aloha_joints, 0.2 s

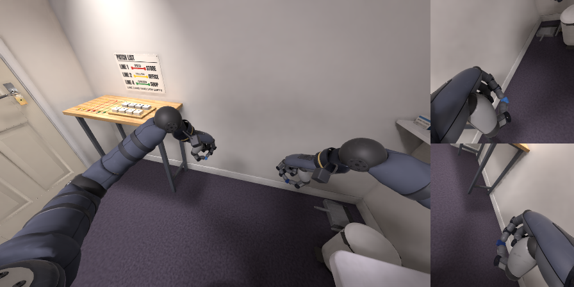R joints 83 55 -78 117 79 -62 18, 500 -141 939, 0 0 -100, 70 71 0, 1, tips 17 35 106, 19 57 107, 7 45 64, -10 43 57, -22 41 52. L joints 56 43 -38 116 64 -89 18, 521 160 961, 0 0 -100, -82 58 0, 0, tips 18 -35 106, 19 -55 107, 7 -45 65, -10 -42 57, -22 -41 52. Torso joints 615. Base. Head 14 37. Camera 135 22 1341, 77 20 -60, 25 -97 0
[0.971, 0.749, -0.657, 2.016, 1.113, -1.549, 0.314, 0.00, 0.018, -0.035, 0.106, 0.019, -0.055, 0.107, 0.007, -0.045, 0.065, -0.010, -0.042, 0.057, -0.022, -0.041, 0.052, 1.448, 0.967, -1.359, 2.046, 1.372, -1.084, 0.314, 0.01, 0.017, 0.035, 0.106, 0.019, 0.057, 0.107, 0.007, 0.045, 0.064, -0.010, 0.043, 0.057, -0.022, 0.041, 0.052, 0.615, 0.000, 0.000, 0.000, 0.251, 0.648]

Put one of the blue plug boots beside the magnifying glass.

[0.972, 0.746, -0.659, 2.015, 1.111, -1.550, 0.316, 0.00, 0.018, -0.038, 0.104, 0.020, -0.051, 0.105, 0.006, -0.044, 0.065, -0.010, -0.043, 0.057, -0.021, -0.041, 0.053, 1.447, 0.969, -1.359, 2.045, 1.373, -1.082, 0.311, 0.00, 0.018, 0.039, 0.105, 0.020, 0.052, 0.105, 0.007, 0.045, 0.065, -0.011, 0.043, 0.057, -0.021, 0.041, 0.052, 0.616, 0.000, 0.000, -0.028, 0.250, 0.648]
